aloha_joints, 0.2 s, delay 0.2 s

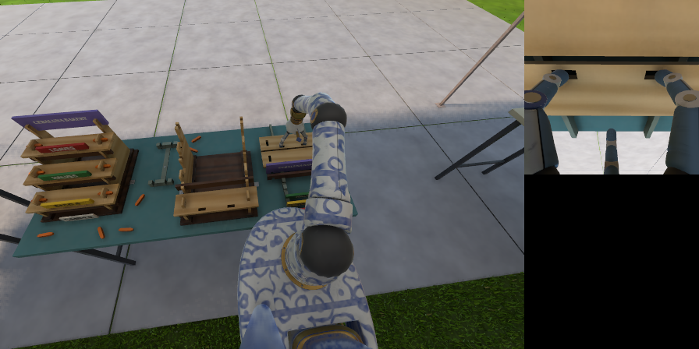R joints 17 76 17 55 -21 47 -60, 644 -101 46, 12 0 -99, 49 87 6, 130, tips 0 -73 147, 63 37 147, -63 36 147. Torso joints 590. Base. Head -7 60. Camera -62 143 844, 53 -6 -85, -12 -99 -1
[0.300, 1.331, 0.288, 0.958, -0.360, 0.815, -1.051, 0.91, 0.000, -0.073, 0.147, 0.063, 0.037, 0.147, -0.063, 0.036, 0.147, 0.590, 0.000, 0.000, 0.000, -0.122, 1.052]

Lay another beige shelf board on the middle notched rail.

[0.283, 1.384, 0.292, 0.840, -0.355, 0.874, -1.067, 0.91, 0.000, -0.073, 0.147, 0.064, 0.037, 0.147, -0.064, 0.036, 0.147, 0.590, 0.000, 0.000, 0.000, -0.122, 1.052]
